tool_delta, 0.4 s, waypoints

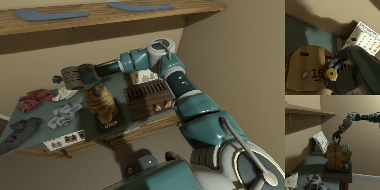R -253 439 358, 0 100 0, 6 0 100, 26, tips 14 25 124, 23 65 125, 6 66 125, -10 43 56, -22 42 51. Base. Head -20 53. Camera 714, 0 80 60, 100 0 0

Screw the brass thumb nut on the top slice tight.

R499500500500499403504t500498500i500503500m500503500r500498506l501498506 B500500500 E500500
